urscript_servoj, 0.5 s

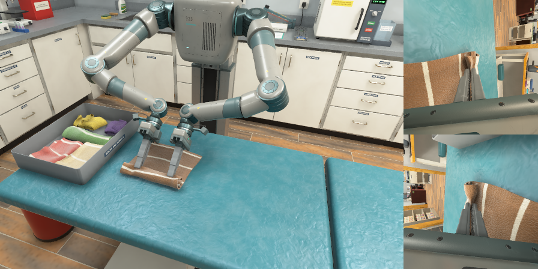R joints 65 24 -106 106 5 -79 14, 672 -67 30, 80 1 -60, -60 0 -80, 5. L joints 68 24 -110 106 6 -79 17, 674 75 32, 80 0 -60, 60 0 80, 4. Torso joints 697. Base. Camera 1352 409 724, -79 -25 -56, -32 95 3
servoj([1.1341, 0.4206, -1.8487, 1.8465, 0.0866, -1.3818, 0.2364]) # right
rq_move(245) # right
servoj([1.1844, 0.4181, -1.9118, 1.8501, 0.1088, -1.3804, 0.2952]) # left
rq_move(246) # left
set_torso([0.697])
set_base([0.000, 0.000, 0.0000])

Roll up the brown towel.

servoj([1.1341, 0.4213, -1.8477, 1.8471, 0.0851, -1.3812, 0.2371]) # right
rq_move(244) # right
servoj([1.1955, 0.4131, -1.9273, 1.8431, 0.1125, -1.3743, 0.3073]) # left
set_base([0.000, 0.000, -0.0001])
